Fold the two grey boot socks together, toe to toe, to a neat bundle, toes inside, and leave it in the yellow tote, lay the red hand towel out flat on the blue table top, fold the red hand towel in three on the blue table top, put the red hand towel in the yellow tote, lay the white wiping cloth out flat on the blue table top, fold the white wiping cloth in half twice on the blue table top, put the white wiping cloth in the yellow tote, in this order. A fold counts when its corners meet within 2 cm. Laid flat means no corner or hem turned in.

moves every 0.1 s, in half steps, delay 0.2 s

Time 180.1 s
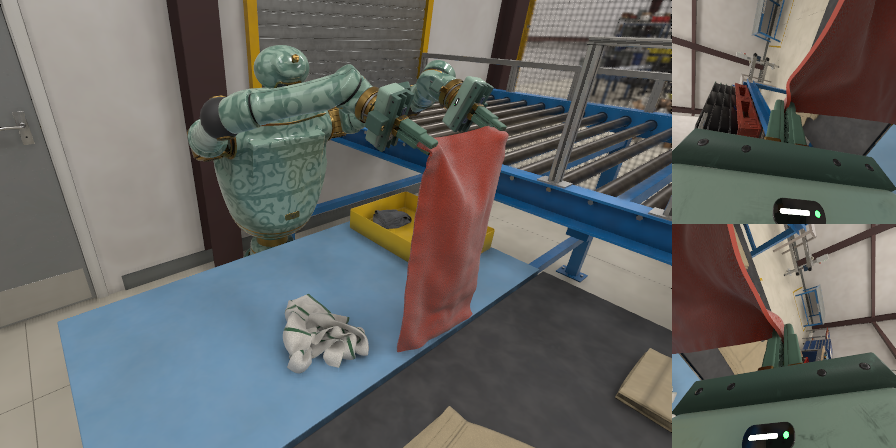C528 R545548412568535436516407466003e439548461 L588549448548535420470593523003e562551561

R444560566516500515500 L445558570518500513500
R439566573518500519500 L441568574522500515500
R438574577520500522500 L440574577525502515500
R436578575522500521500 L440578577526502517500
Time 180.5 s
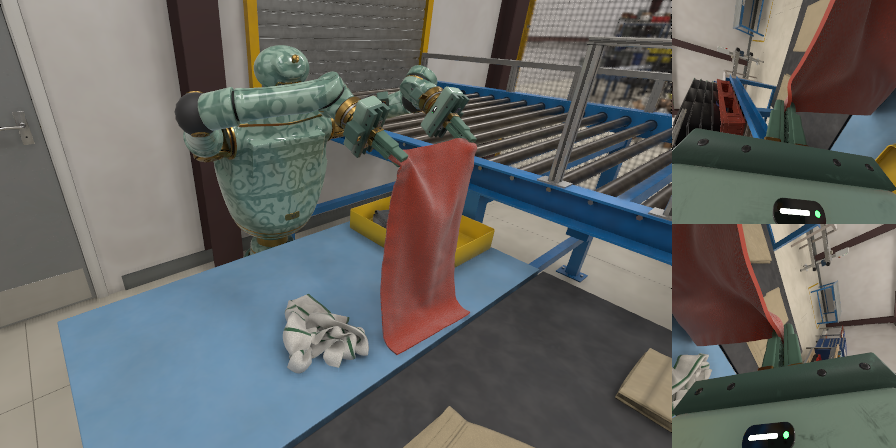C528 R534559426566547441523413457003e427545458 L577560461544547424463587532003e568551572

R438582574523500522500 L441582574526500517500
R441586571522500523500 L442586573528500518500
R442588570522498523500 L443588571528500518500
R444590569523498525500 L445590570529500517500
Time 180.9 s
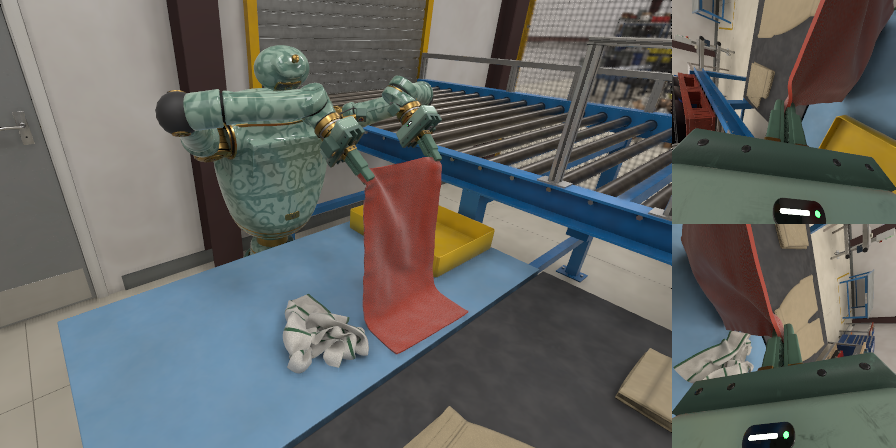C528 R521576442558564449536424445003e418545457 L564577477538564433455576547003e572552580

R444592569523500525500 L445590567529500517500
R444592569520500525500 L445592567529500517500
R444592569520500525500 L446592569529500517500
R445592567523500525500 L446592569529500517500
